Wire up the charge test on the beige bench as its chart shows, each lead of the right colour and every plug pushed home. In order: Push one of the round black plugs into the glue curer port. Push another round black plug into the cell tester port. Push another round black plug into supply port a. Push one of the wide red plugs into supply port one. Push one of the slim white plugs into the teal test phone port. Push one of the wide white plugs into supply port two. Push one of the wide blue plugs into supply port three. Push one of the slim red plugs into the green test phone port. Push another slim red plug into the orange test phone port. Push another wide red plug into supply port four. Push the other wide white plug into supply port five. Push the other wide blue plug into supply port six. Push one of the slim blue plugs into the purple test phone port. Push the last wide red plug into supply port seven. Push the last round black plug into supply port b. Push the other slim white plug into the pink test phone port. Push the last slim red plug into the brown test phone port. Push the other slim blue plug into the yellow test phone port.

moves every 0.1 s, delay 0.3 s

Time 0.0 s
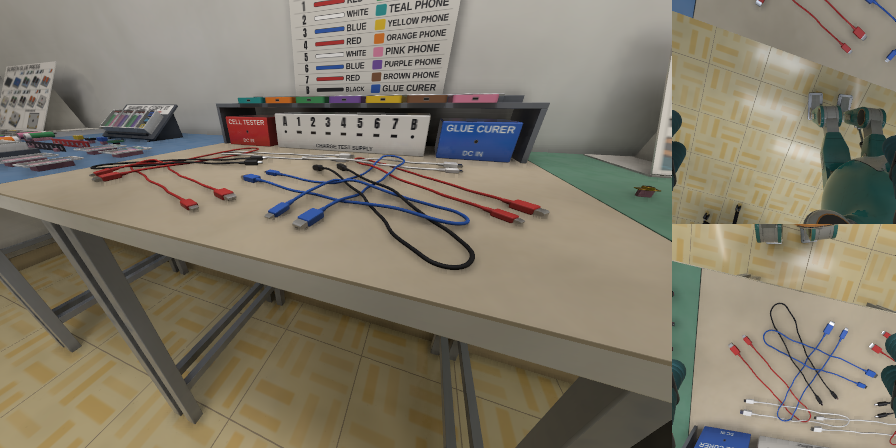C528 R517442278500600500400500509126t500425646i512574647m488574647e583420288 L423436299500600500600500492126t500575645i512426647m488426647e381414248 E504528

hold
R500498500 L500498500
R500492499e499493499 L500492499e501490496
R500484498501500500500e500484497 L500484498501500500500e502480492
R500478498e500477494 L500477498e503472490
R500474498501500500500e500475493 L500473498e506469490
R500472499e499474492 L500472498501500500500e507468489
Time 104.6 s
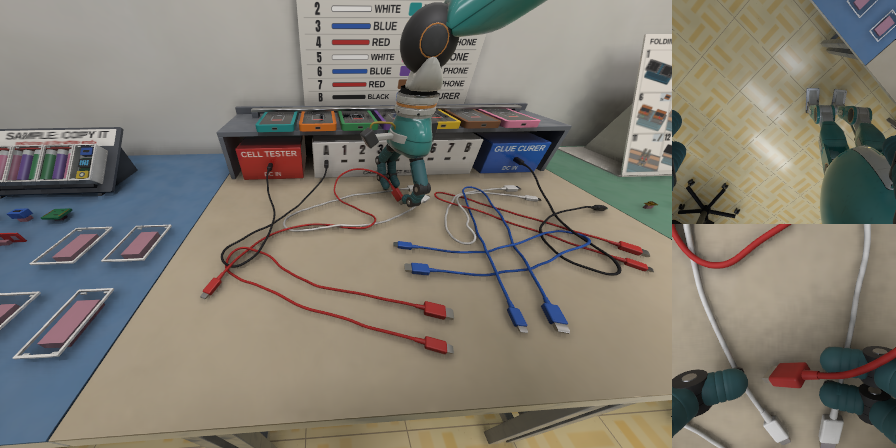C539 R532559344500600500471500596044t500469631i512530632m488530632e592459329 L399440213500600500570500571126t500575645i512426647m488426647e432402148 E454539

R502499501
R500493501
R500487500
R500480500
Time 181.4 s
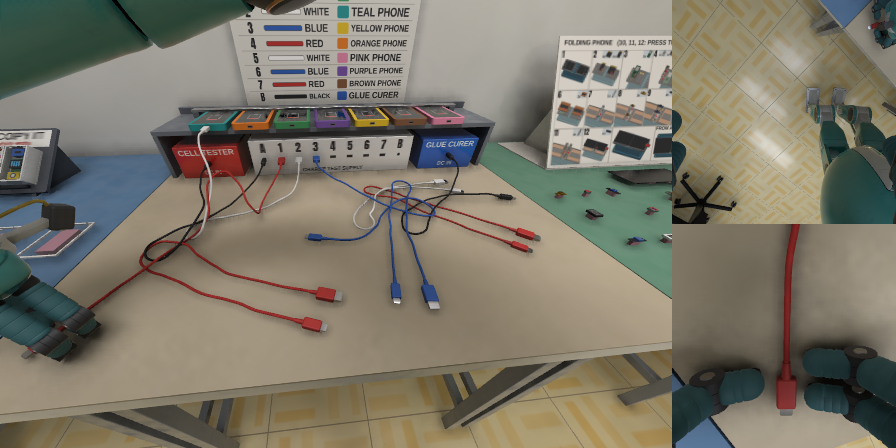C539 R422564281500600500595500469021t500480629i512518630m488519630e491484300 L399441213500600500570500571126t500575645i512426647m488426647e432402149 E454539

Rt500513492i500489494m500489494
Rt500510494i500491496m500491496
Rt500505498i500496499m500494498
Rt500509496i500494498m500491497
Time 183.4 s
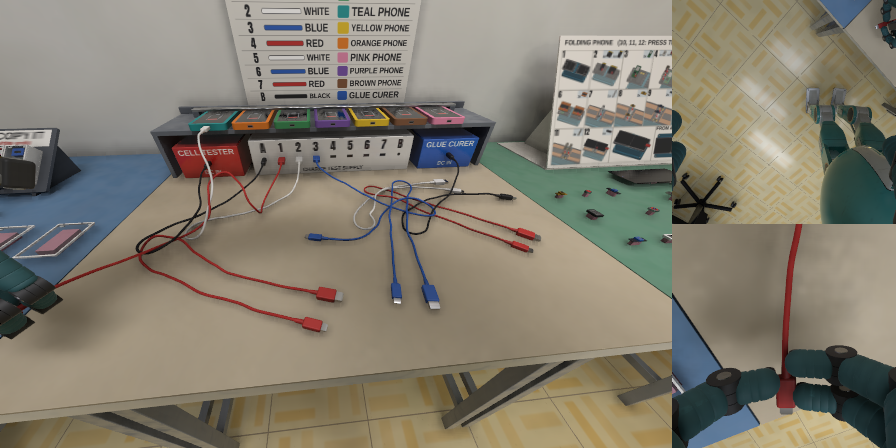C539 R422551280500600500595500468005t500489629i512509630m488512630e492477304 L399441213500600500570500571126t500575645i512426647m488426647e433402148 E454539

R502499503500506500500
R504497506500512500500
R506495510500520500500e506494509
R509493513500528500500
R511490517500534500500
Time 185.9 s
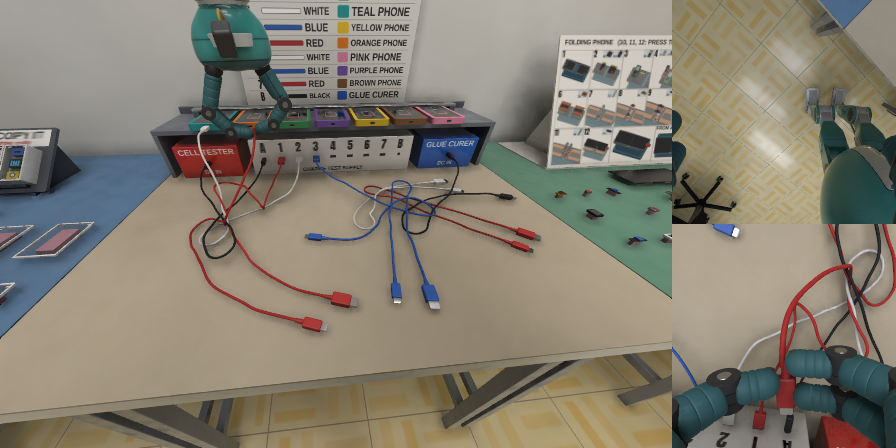C539 R471529342502600500403502474005t500489629i512509630m488512630e544462336 L399441213500600500570500571126t500575645i512426647m488426647e432402148 E454539

R502510531e491507499
R498506524
R498505516
R499503508
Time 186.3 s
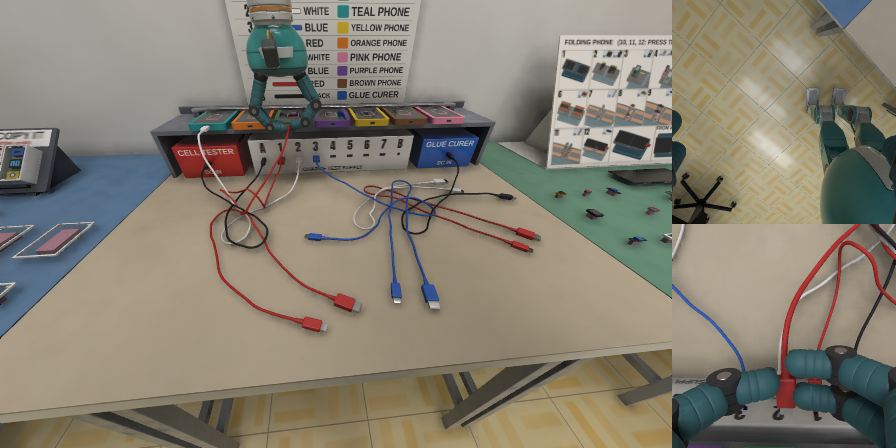C539 R480533359503600499401503488005t500489629i512509630m488512630e549463337 L399441213500600500570500571126t500575645i512426647m488426647e432402149 E454539

hold
hold
hold
R499500502
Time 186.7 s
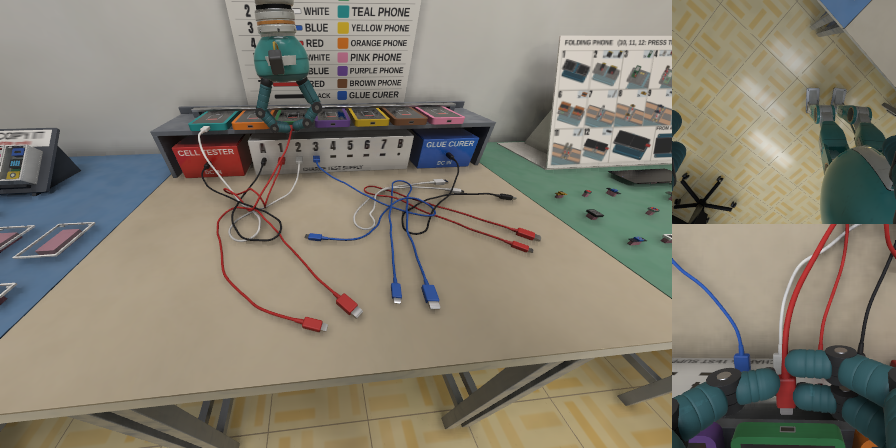C539 R479535367503600499401503488005t500489629i512509630m488513630e545465336 L399441213500600500570500571126t500575645i512426647m488426647e433402149 E454539

R499500505500501501500
R499500506
R499501506
R499501505
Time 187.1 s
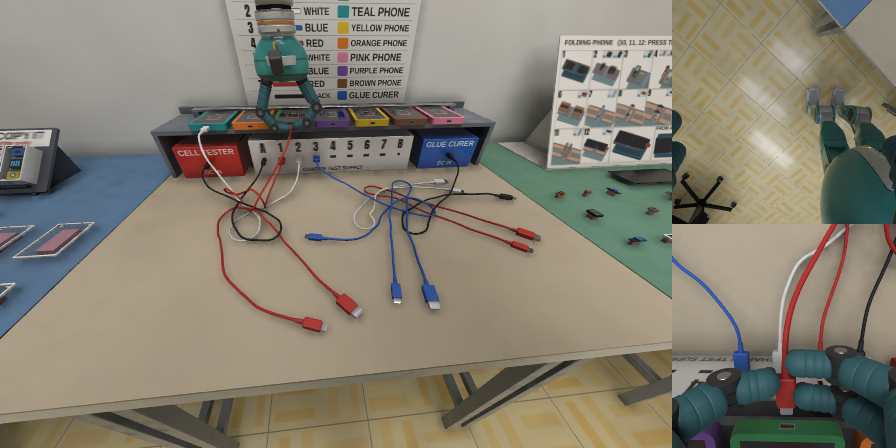C539 R479535367503600500401503488005t500489629i512509630m488513630e545466336 L399441213500600500570500571126t500575645i512426647m488426647e433402148 E454539

R500501504
R500501503
R499502503
R499502504
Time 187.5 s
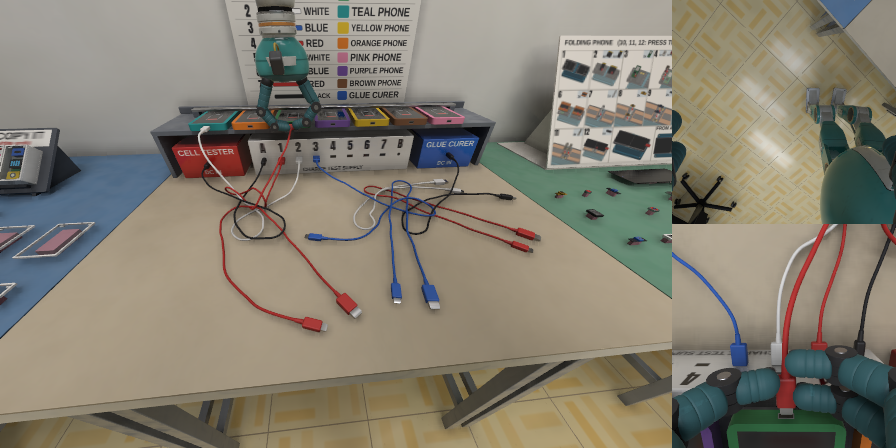C539 R479535370502600500401502488005t500489629i512509630m488513630e544466336 L399441213500600500570500571126t500575645i512426647m488426647e433402148 E454539

R500501504
R500500505
R500500507
R499500508t500516490i500488492m500484492
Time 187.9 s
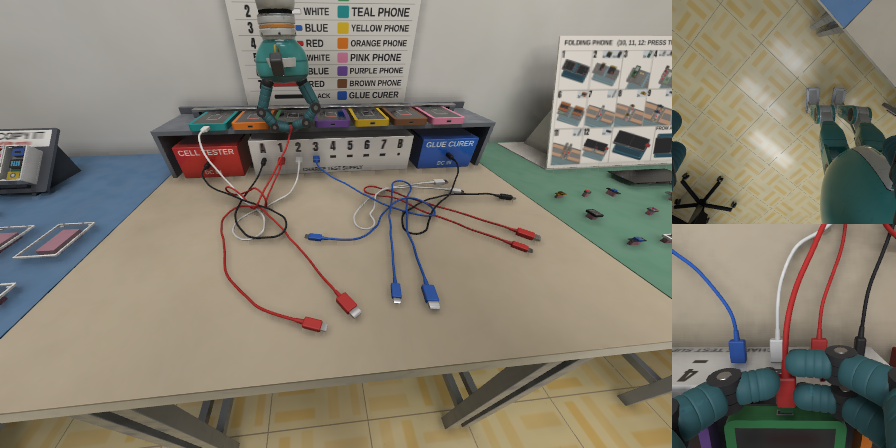C539 R478536371502600500401502488005t500489629i512509630m488513630e542467336 L399441213500600500570500571126t500575645i512426647m488426647e433402149 E454539

R499500508
R499500509
R499501509
hold
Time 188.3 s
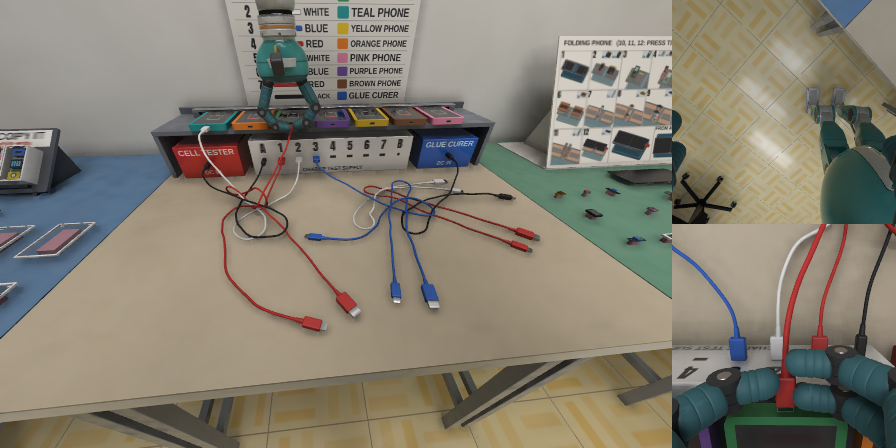C539 R478536372502600499401502488005t500489629i512509630m488512631e542467336 L399441213500600500570500571126t500575645i512426647m488426647e432402149 E454539

hold
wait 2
R500500504t500515490i500489493m500486492
R500500501t500507495i500496496m500493496
R499500500t500497499i500504499m500501498
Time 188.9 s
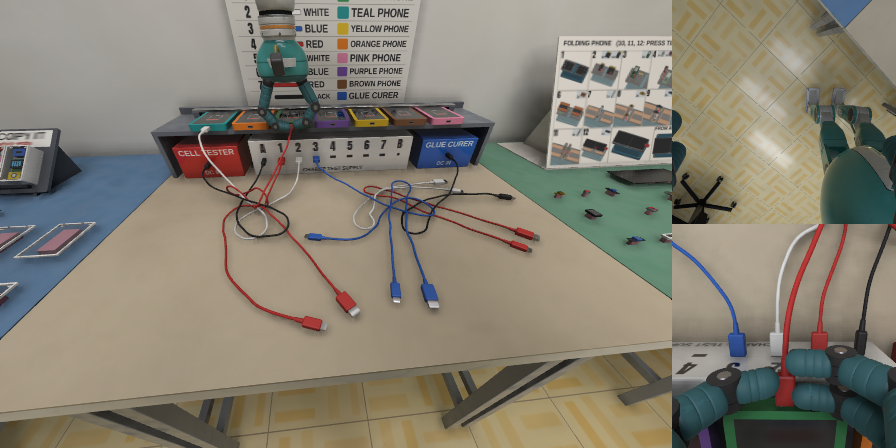C539 R478536373502600499401502488005t500489629i512509631m488512631e541467336 L399441213500600500570500571126t500575645i512426647m488426647e432402149 E454539

R499499500t500494500i500507500m500504499
R500494499t500493501i500508501m500505500
R501488495
R502484483500501500500t500496500i500505500m500504500
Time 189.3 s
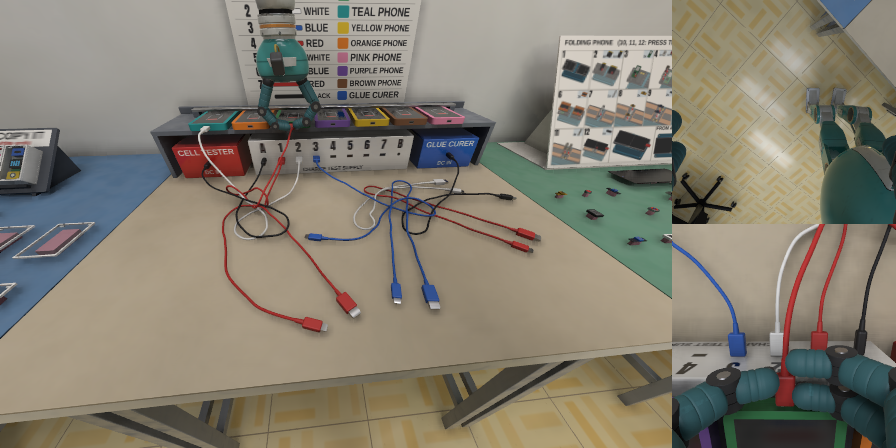C539 R478536372502600500401502488006t500488629i512509630m488512631e542467336 L399441213500600500570500571126t500575645i512426647m488426647e433402148 E454539

R504485470500504500500i500503500m500503500
R507490457500515500500e524488503
R509496448499526500500e525489502
R511504443499534500500
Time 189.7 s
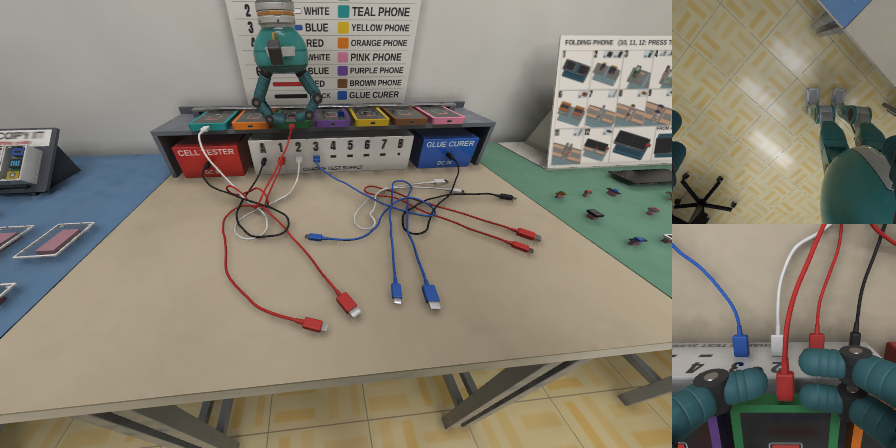C540 R478531369502600500401502489019t500481630i512517631m488517630e544464336 L399441213500600500570500571126t500575645i512426647m488426647e433402148 E454539

R512511443500538500500
R512516444500540500500
R511518445499540501500
R511519444499539501500
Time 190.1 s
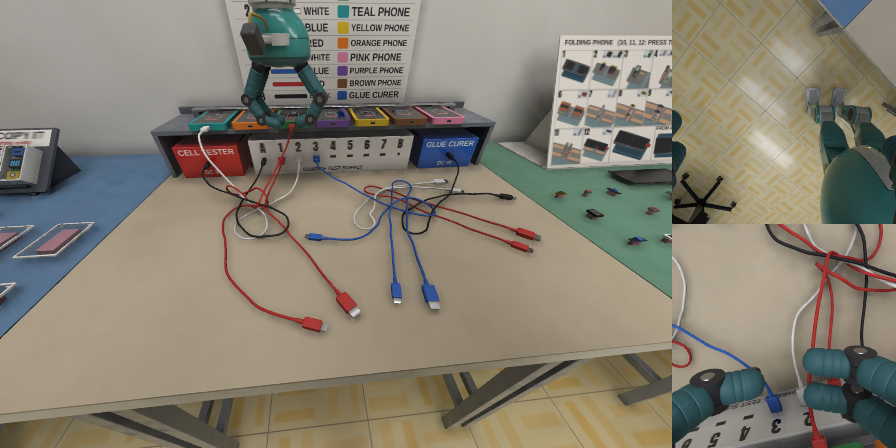C539 R482529348501600500403501523022t500480629i512519631m488519630e555460337 L399441213500600500570500571126t500575645i512426647m488426647e433402149 E454539

R511518445500539500500e498507500
R511518445500539500500e492509500
R511518445500539500500
R511518446499539500500
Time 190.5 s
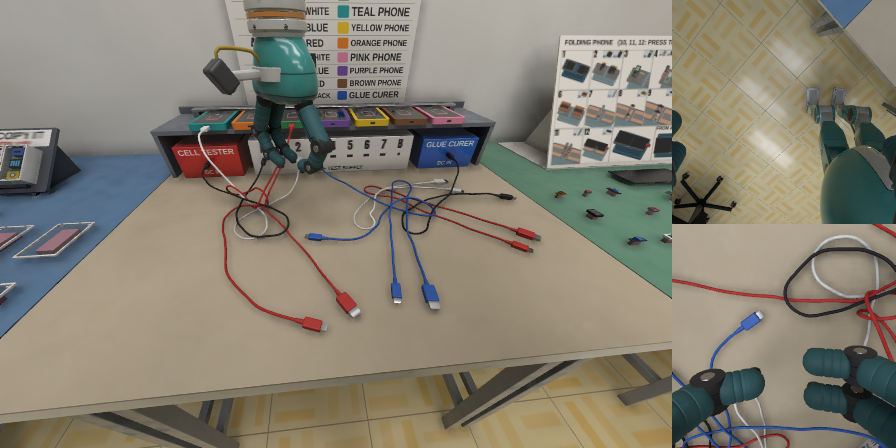C539 R486537323500600500432500573022t500480629i512519631m488519630e559463337 L399441213500600500570500571126t500575645i512426647m488426647e432402149 E454539

R510517450500537500500
R508515457500531500500
R507512464500526500500
R505508474500519500500
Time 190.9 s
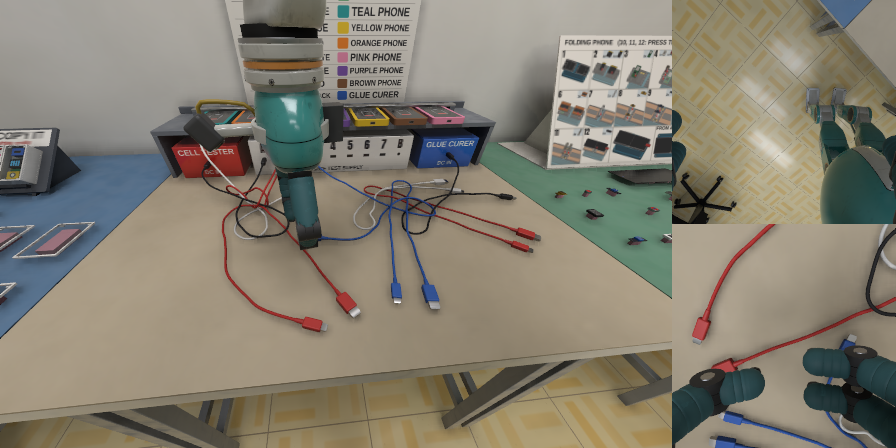C539 R491545299499600500483500599022t500480629i512519631m488519630e554469337 L399441213500600500570500571126t500575645i512426647m488426647e433402149 E454539

R503505483500512500500
R502503492500506500500
hold
hold
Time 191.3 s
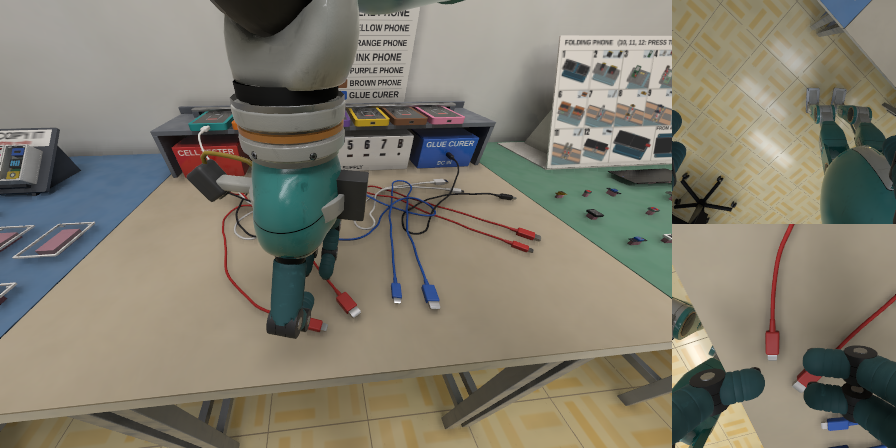C539 R494550283499600501522500598022t500480629i512519631m488519630e546478335 L399441213500600500570500571126t500575645i512426647m488426647e433402149 E454539

hold
R497507501499499500500
R493516503499498500500
R491524504500497499500
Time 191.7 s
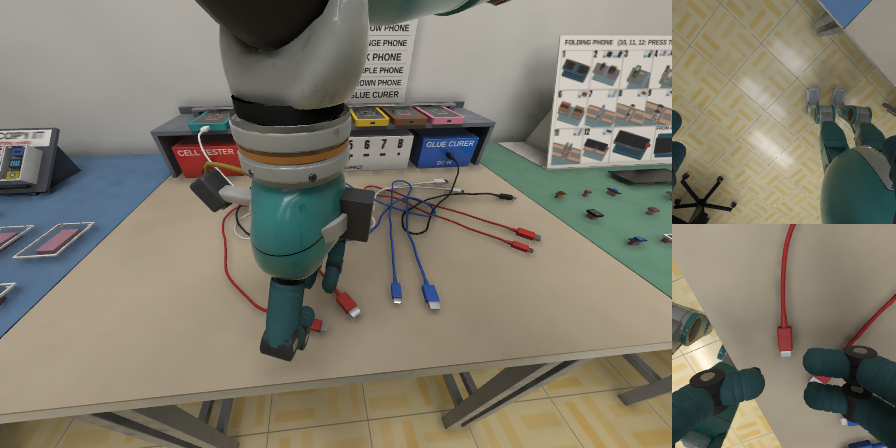C539 R494551281499600501527500596022t500480629i512519631m488519630e545480335 L399441213500600500570500571126t500575645i512426647m488426647e433402148 E454539

R492528503500497499500e494513496
R495524502e497510496
R498516501e500508498
R500508500
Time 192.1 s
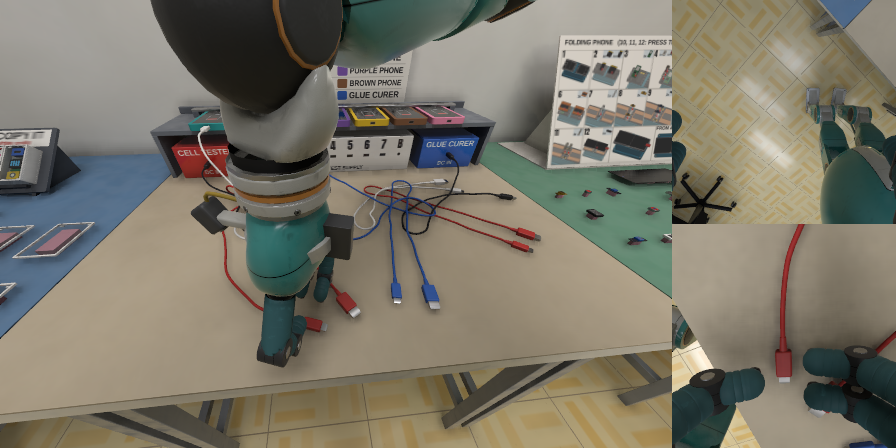C539 R491558282501600500524500597022t500480629i512519631m488519630e544483334 L399441213500600500570500571126t500575645i512426647m488426647e433402148 E454539

hold
hold
Rt500505501i500497501m500497501
R501500500i500496501m500496501
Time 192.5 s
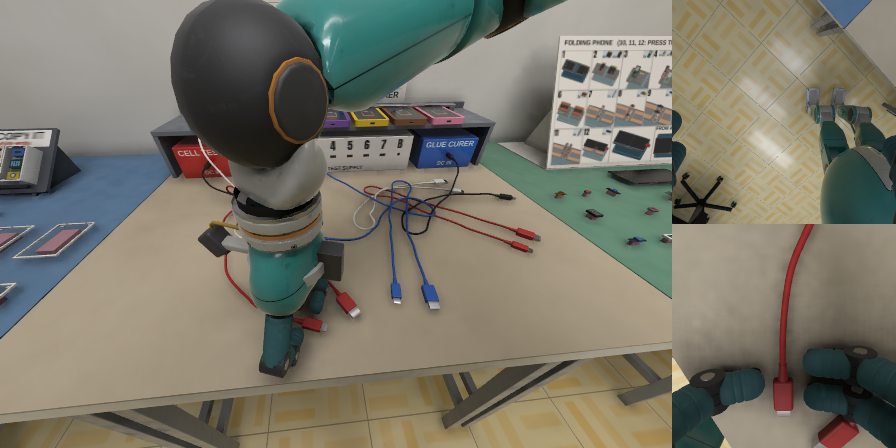C539 R490564282500600500523500597022t500480629i512519630m488519630e543487333 L399441213500600500570500571126t500575645i512426647m488426647e433402149 E454539

hold
Rt500502499i500498499m500498499
Rt500508496i500494497m500494497
Rt500513492i500490494m500490494
Rt500514491i500488494m500488494
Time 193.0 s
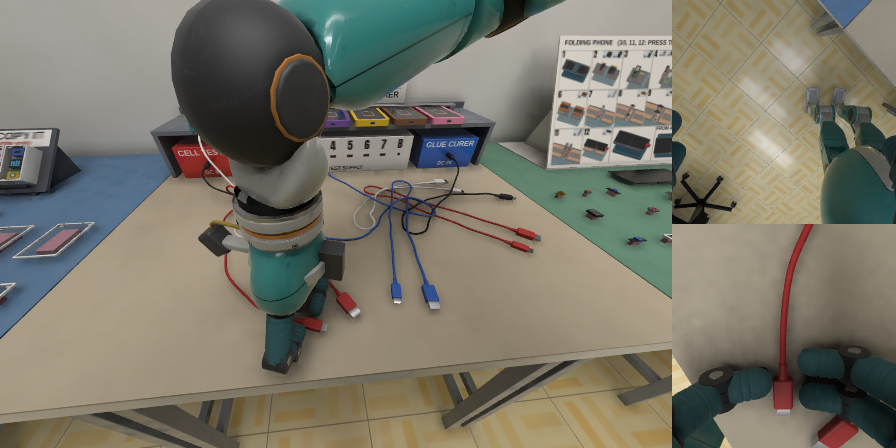C539 R490564282500600500523500597014t500485629i512516631m488516631e543487333 L399441213500600500570500571126t500575645i512426647m488426647e433402149 E454539

Rt500513492i500490495m500488494
Ri500490496
R500499500t500513492m500487494
R500496500t500514491i500490495m500486494
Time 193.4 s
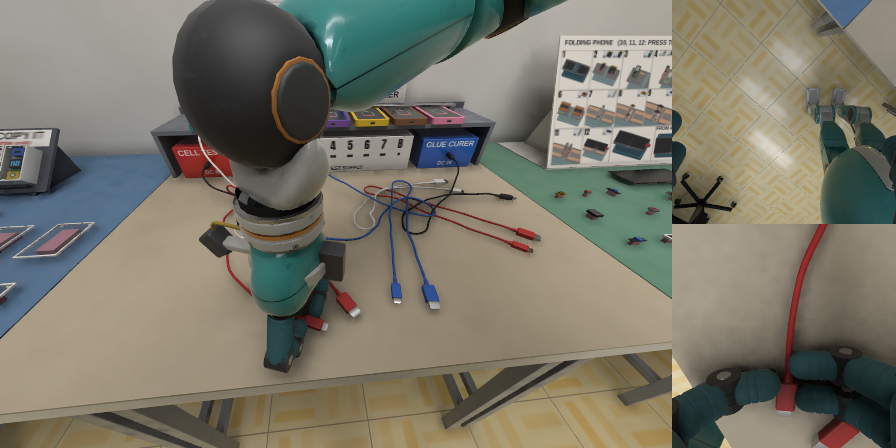C539 R490564282500600500523500597006t500489627i512511628m488513629e543487333 L399441213500600500570500571126t500575645i512426647m488426647e433402148 E454539

R500492500i500490495
R500486500
R500482500t500515490i500489494m500485492
R499481500
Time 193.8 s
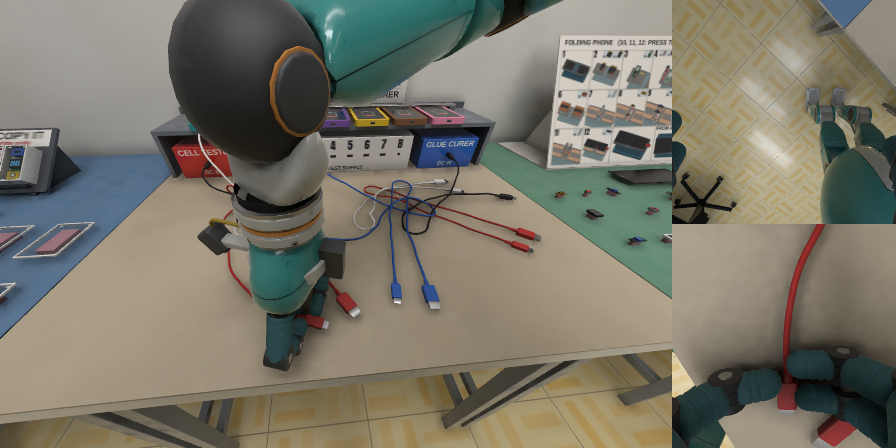C539 R490563282500600500523500597005t500490628i512510629m488513630e543487333 L399441213500600500570500571126t500575645i512426647m488426647e433402148 E454539

R500482500
R500485500
R500489500t500512492i500491495m500487494
Rt500511493i500492496m500488494
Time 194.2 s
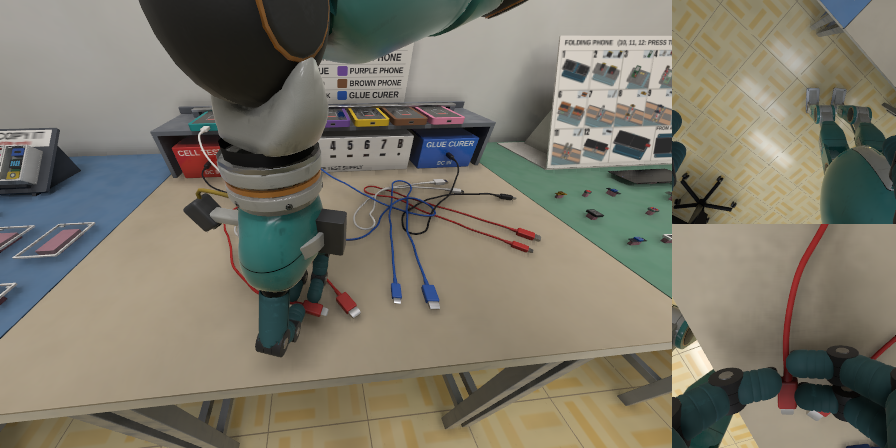C539 R490555282500600500523500597005t500490629i512510629m488513630e543483334 L399441213500600500570500571126t500575645i512426647m488426647e433402148 E454539

R500499500
Rm500488494
hold
R499500501500499500500
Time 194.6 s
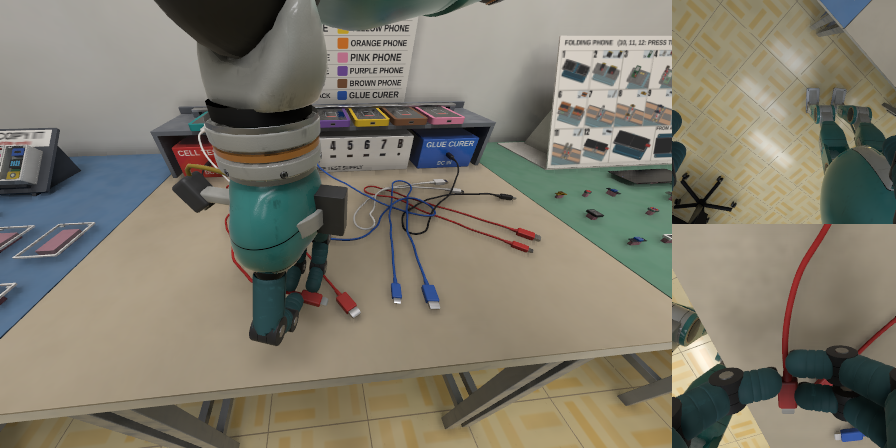C539 R490551282500600500523500597004t500490629i512509630m488513631e543480334 L399441213500600500570500571126t500575645i512426647m488426647e433402149 E454539

R497498507500494500500
R493495514499488500500
R488491524499481500500
R485489532500475499500e504479503
R484489533500474499500t500512492m500487494e502480502
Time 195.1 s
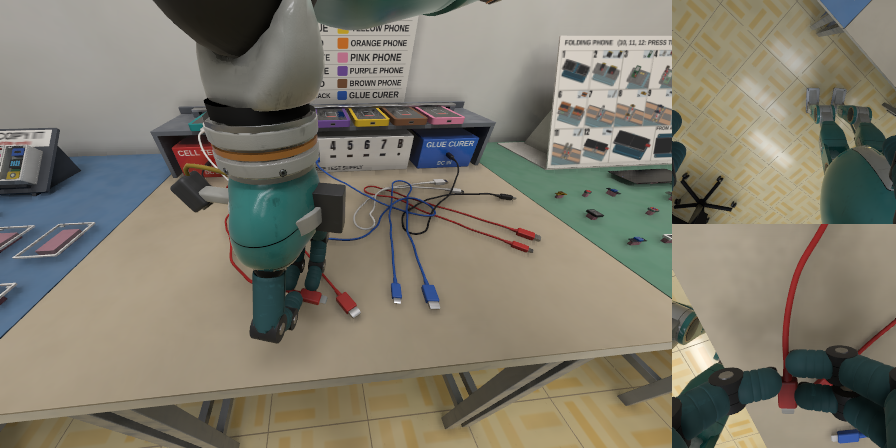C539 R490551284500600500519500598004t500490629i512509630m488513631e543479335 L399441213500600500570500571126t500575645i512426647m488426647e433402149 E454539

R485490530499476500500t500513491i500490495m500486493
R489493523499481500500t500515490i500489494m500485492
R493495516500487500500
R496497508501494500500t500511493i500492496m500488494
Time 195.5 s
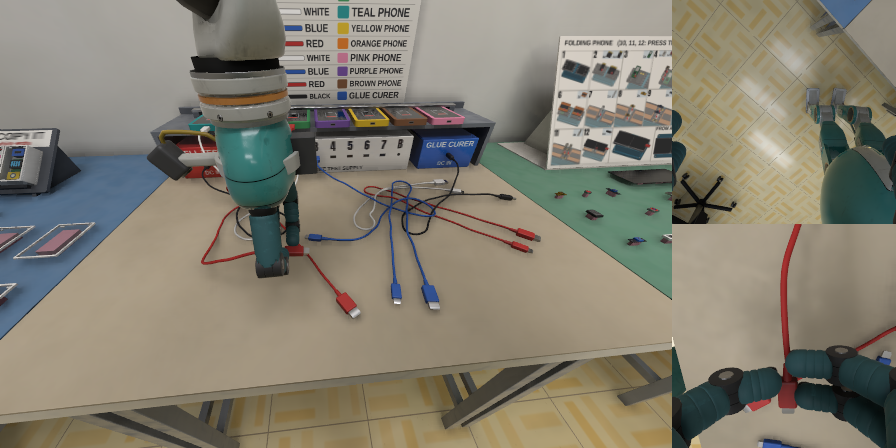C539 R484547296502600500486501599004t500490629i512509630m488513631e545472336 L399441213500600500570500571126t500575645i512426647m488426647e433402148 E454539

Rm500487494
Ri500492495
Rt500512492
hold
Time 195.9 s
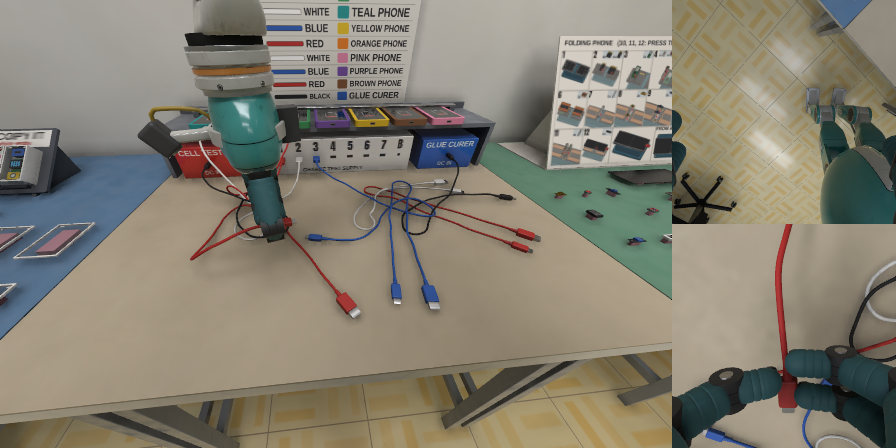C539 R481545303502600499466501594004t500490629i512509630m488513631e546469336 L399441213500600500570500571126t500575645i512426647m488426647e433402148 E454539

R501501498 B502500500
R502501496 B504499500
R502500495 B506498500
R503500493 B508497500
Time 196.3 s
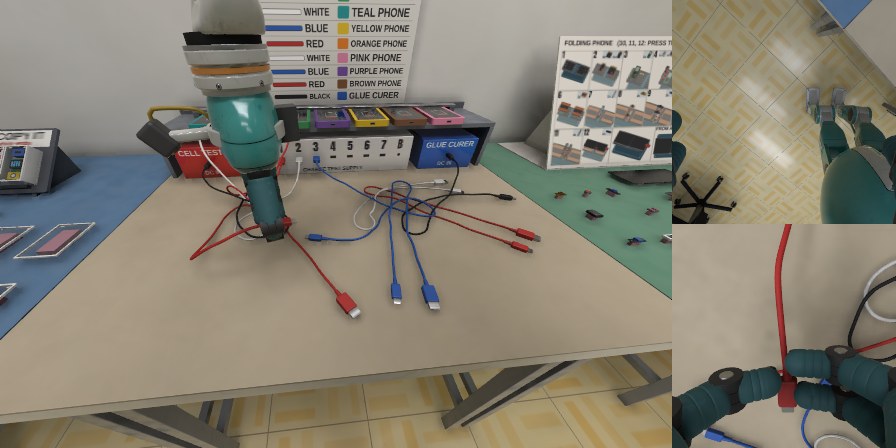C539 R481545303502600500466501594004t500490629i512509630m488513632e546469336 L399441213500600500570500571126t500575645i512426647m488426647e433402148 E454539

R505500490500499500500 B510496500
R505500489 B512495499
R505500488 B513495499
R506501487 B513495500
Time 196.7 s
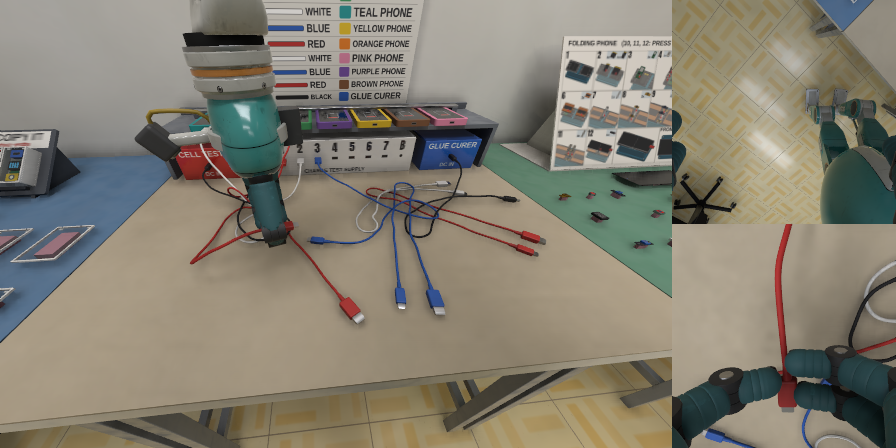C539 R482545301502600500466501594004t500490629i512509630m488513632e545470336 L399441213500600500570500571126t500575645i512426647m488426647e433402149 E454539

R506501486 B514495500
R506500486 B514495499
R506500487 B513495499
R506500489 B512495500
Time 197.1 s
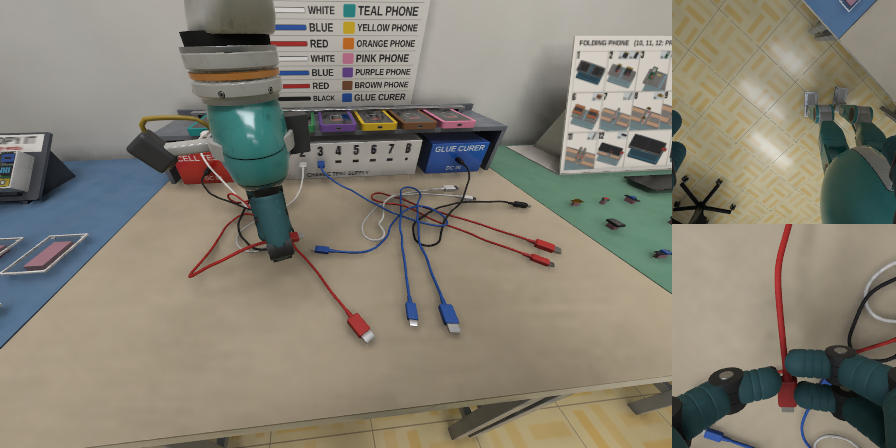C540 R484545295502600500466501594004t500490629i512509630m488513632e545470336 L399441213500600500570500571126t500575645i512426647m488426647e433402148 E454539

R505500490 B511495500
R504500491 B510496500
R503500493 B507497500
R502500495 B505498500
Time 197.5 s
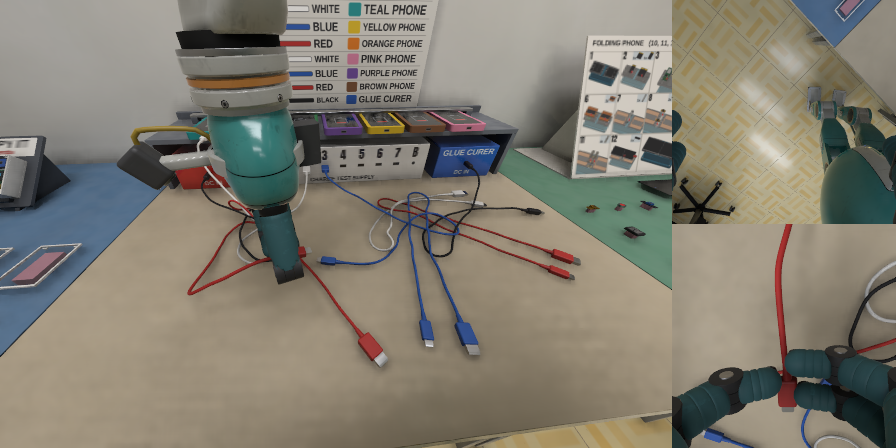C540 R487545290502600500466501594004t500490629i512509630m488513632e544471335 L399441213500600500570500571126t500575645i512426647m488426647e433402148 E454539

hold
hold
R500499501500499500500
R497497506500494500500
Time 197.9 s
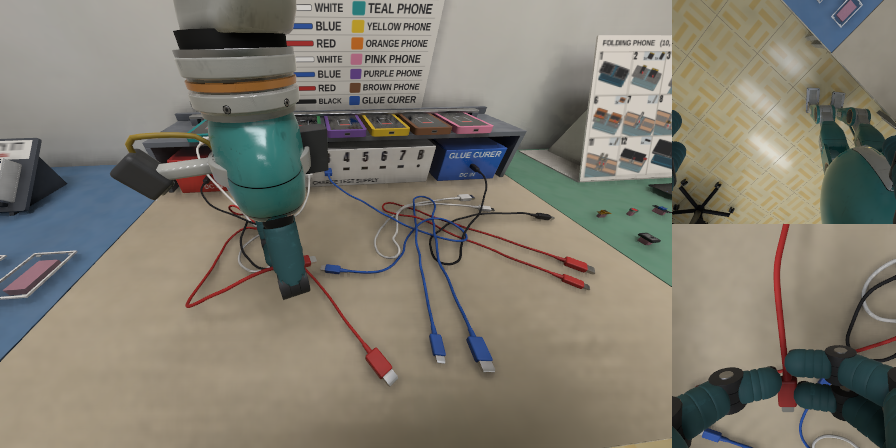C540 R488545287502600500466501594004t500490629i512509630m488513632e543472335 L399441213500600500570500571126t500575645i512426647m488426647e433402148 E454539

R492494515500488500500
R487491525500480499500
R483488534500473499500
R480485542500466499500i500491495m500487493
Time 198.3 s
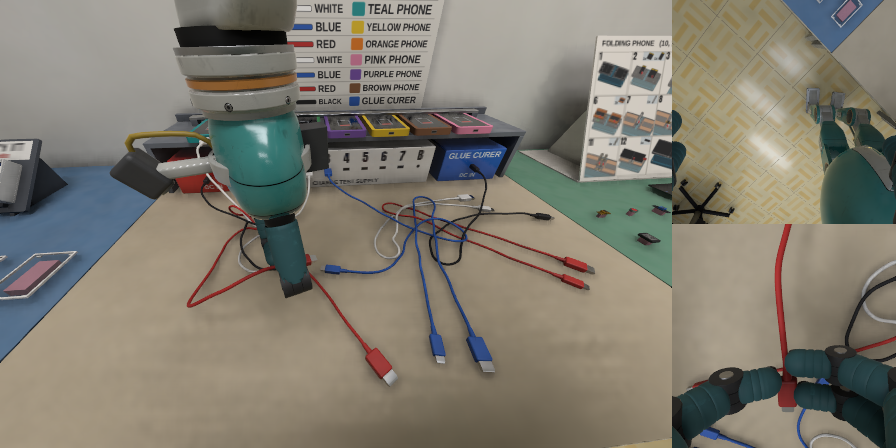C539 R487544288502600500462501593004t500490629i512509630m488513632e543472335 L399441213500600500570500571126t500575645i512426647m488426647e433402149 E454539

R477483547501461499500t500514490i500490494m500485492
R476482549501459499500t500516489i500489493m500484491
R476482549501459499500t500516488i500488492m500483490
R478485546501462499500
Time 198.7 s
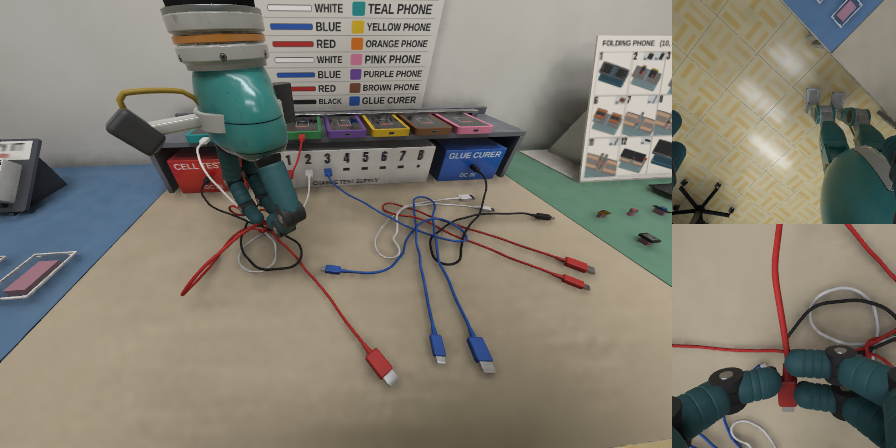C539 R481539302503600501430502571004t500490629i512509630m488513632e544466336 L399441213500600500570500571126t500575645i512426647m488426647e433402149 E454539

R480488543501466499500e490492498
R484494539502473500500
R487500536502480500500
R492507533501488500500
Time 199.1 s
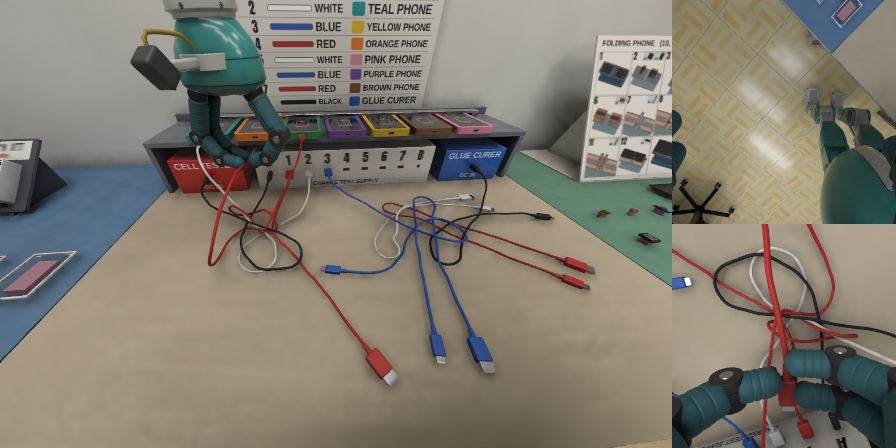C539 R471532323503600504402503520004t500490629i512509630m488513632e542462335 L399441213500600500570500571126t500575645i512426647m488426647e433402149 E454539

R495511530t500514490i500491494m500486492
R497511523t500512492i500492495m500487493
R499508515
R500504507
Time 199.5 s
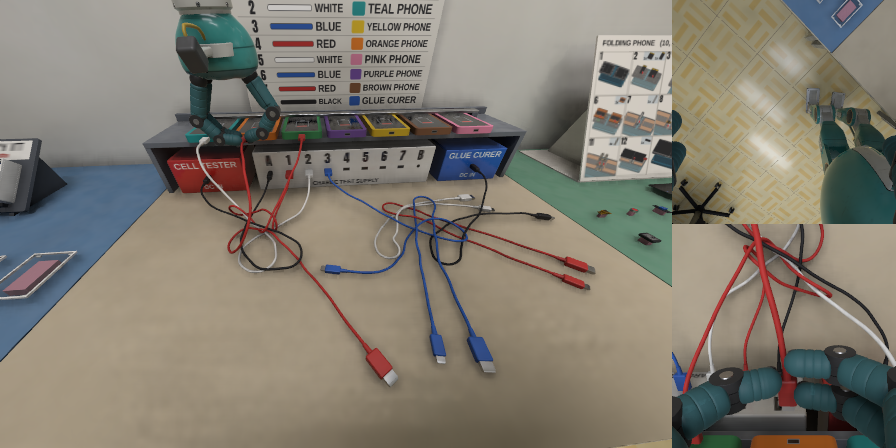C539 R465531340503600506401503489004t500490629i512508630m488513632e538462335 L399441213500600500570500571126t500575645i512426647m488426647e433402149 E454539

hold
hold
R499501503502500500500
R498501507503501499500
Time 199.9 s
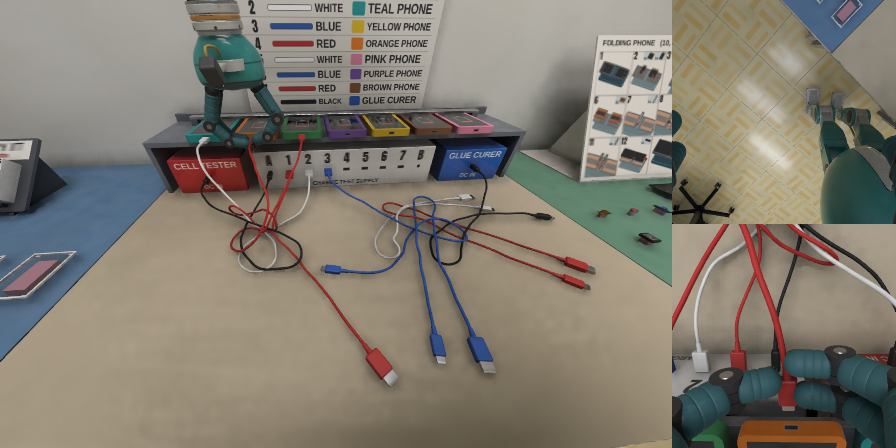C539 R465535347503600506401503489004t500490630i512508630m488513632e537465335 L399441213500600500570500571126t500575645i512426647m488426647e433402148 E454539

R497501508503501499500
R498501507503501499500
R499501506
R499501504
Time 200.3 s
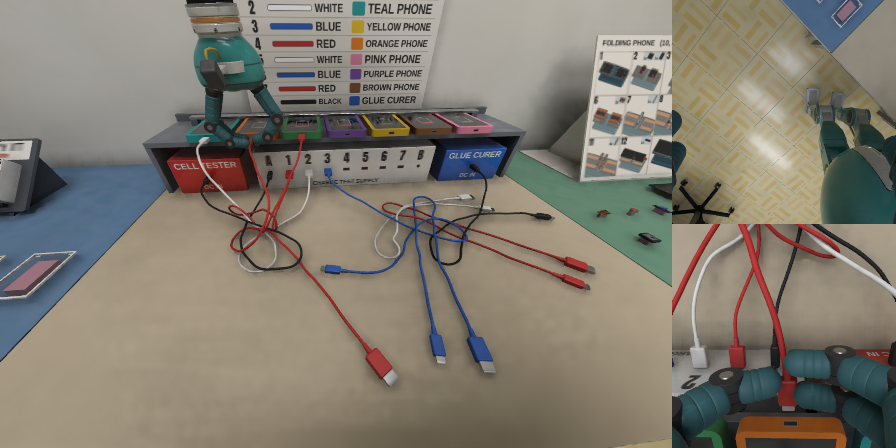C539 R464535348503600509401504489004t500490630i512508630m488513632e536465334 L399441213500600500570500571126t500575645i512426647m488426647e433402149 E454539

R499501503
R500502503
R500502504
R500501505m500486493
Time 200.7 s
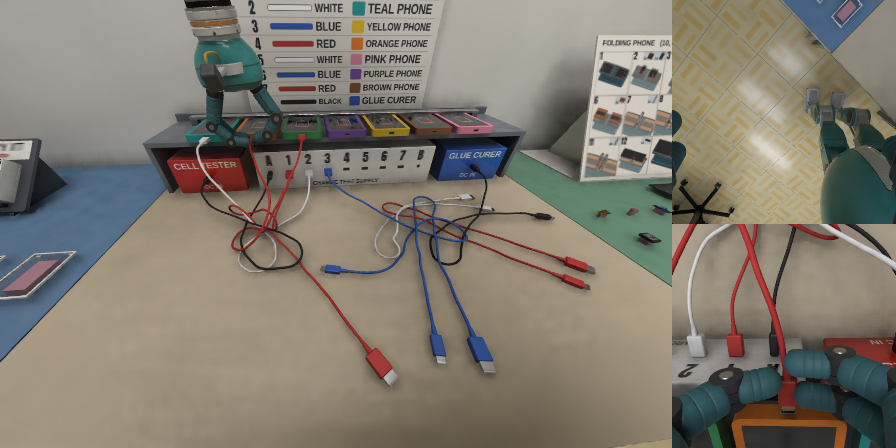C539 R464536351504599511401505490004t500490630i512508630m488513632e535465334 L399441213500600500570500571126t500575645i512426647m488426647e433402149 E454539

R500500506t500514490i500490493m500485492
R499500507t500516489i500489493m500484491
R499501508t500517488i500488492m500483490
R499501509
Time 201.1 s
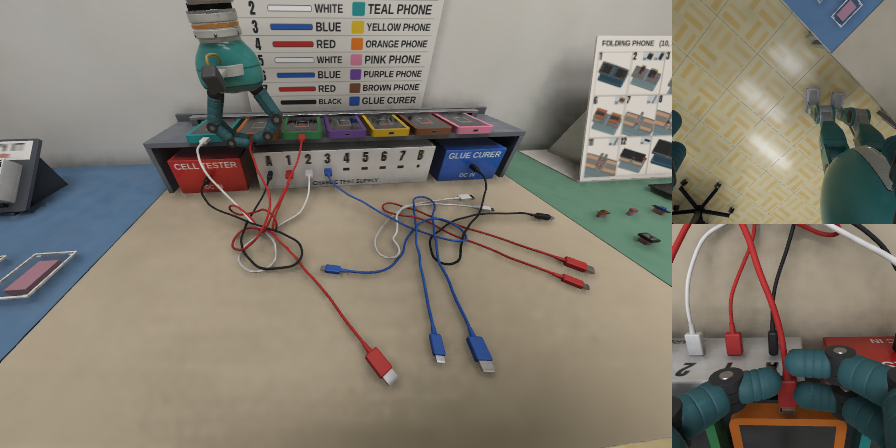C539 R464536352504599511401505490004t500490629i512509630m488513632e534465334 L399441213500600500570500571126t500575645i512426647m488426647e433402149 E454539

R499500510
R499500508
R499500509
hold
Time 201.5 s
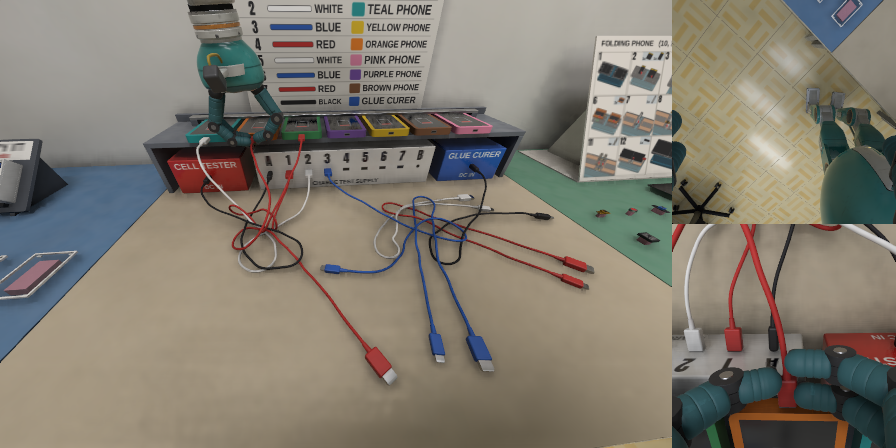C539 R463536353504599511401505490004t500490629i512509630m488513632e534466334 L399441213500600500570500571126t500575645i512426647m488426647e433402149 E454539

hold
R499500504t500515490i500490493m500485492
R499500500500500500500t500506494i500496496m500492495
Rt500496499i500505499m500500498
R499499500t500493500i500507500m500503499
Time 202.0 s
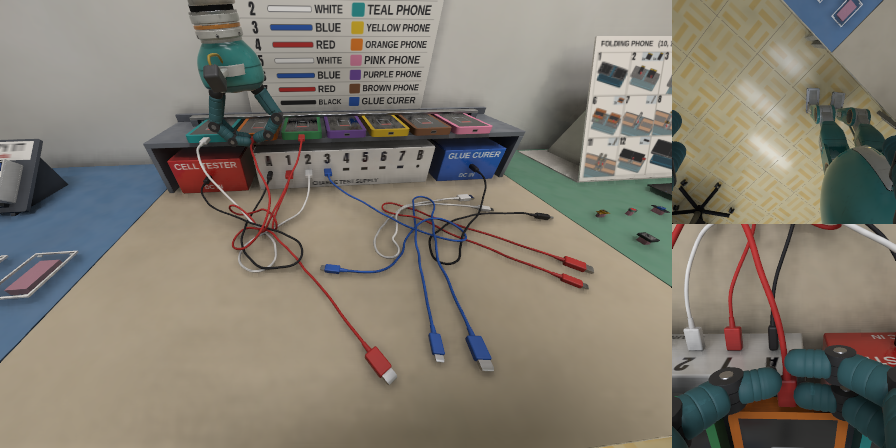C539 R463536354504599511401505490004t500490630i512509630m488513631e534466334 L399441213500600500570500571126t500575645i512426647m488426647e432402149 E454539

R500493498t500493501i500508501m500504500
R501487493t500494501m500504500
R502485482500498500500t500494500i500506501m500506500e506488501
R504486472500495500500t500496500e508487502
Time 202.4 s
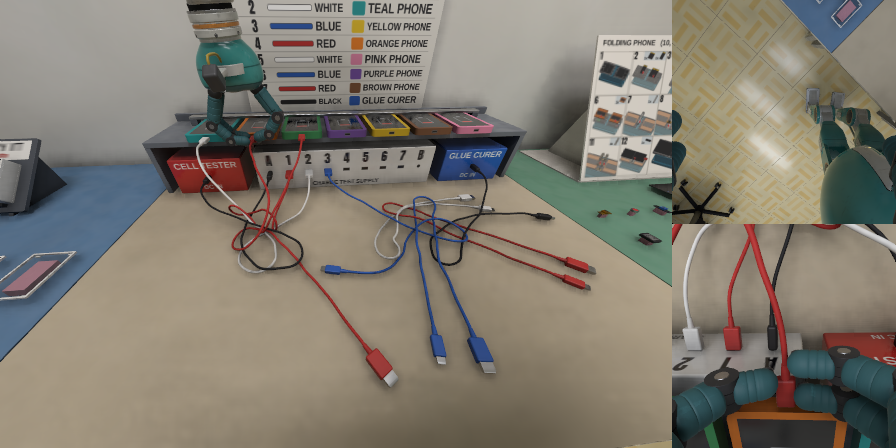C540 R463536353504599511401506490009t500487629i512512629m488514630e534465334 L399441213500600500570500571126t500575645i512426647m488426647e433402148 E454539

R507490471499487500500m500503500
R509496474499477500500
R511498477499468500500
R513500476498462500500
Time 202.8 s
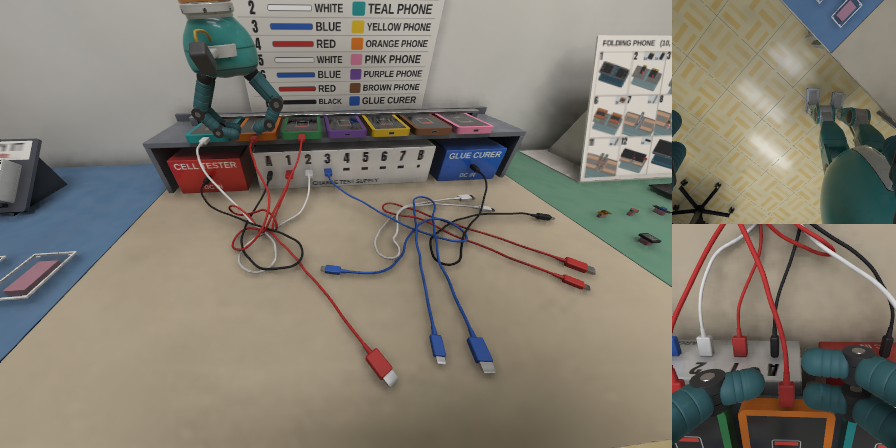C539 R464530346504599511401505487023t500479629i512519631m488519630e536461334 L399441213500600500570500571126t500575645i512426647m488426647e433402148 E454539

R514502475498459499500
R514504475499458499500e515498502
R513507475498457499500e513498501
R513511475498457499500e512502501
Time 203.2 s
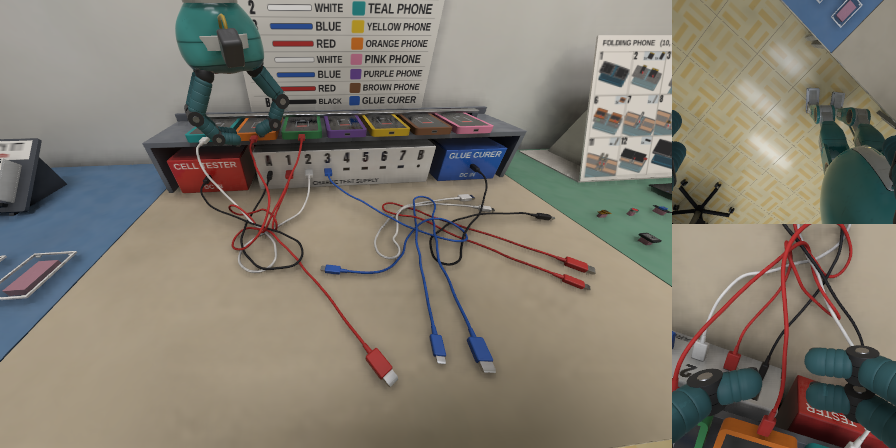C539 R468529335499599510417504445025t500478629i512520631m488520631e544460336 L399441213500600500570500571126t500575645i512426647m488426647e433402148 E454539

R514513475499457499500e510505501
R514514475499457498500e508505501
R513513476499457498500e505504501
R513513475499457498500
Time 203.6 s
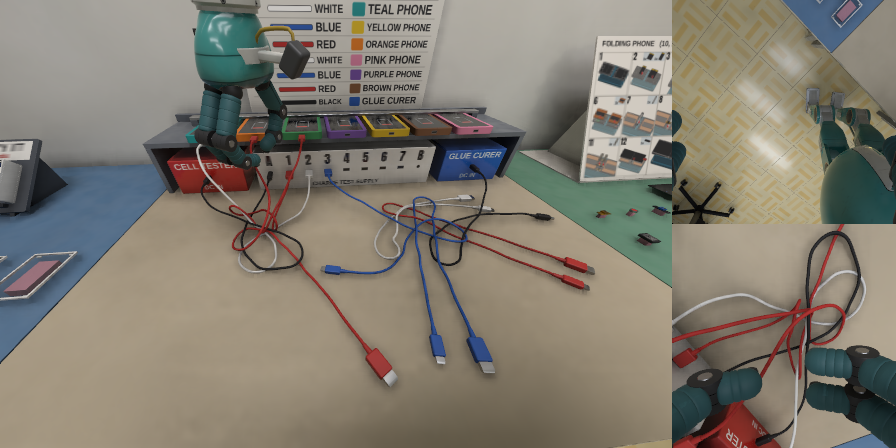C539 R474532324495600506467504406025t500478629i512520631m488520631e550460336 L399441213500600500570500571126t500575645i512426647m488426647e433402148 E454539

R513513474499456499500
R513512475500456499500
R513513475500457498500
R513513474500457498500
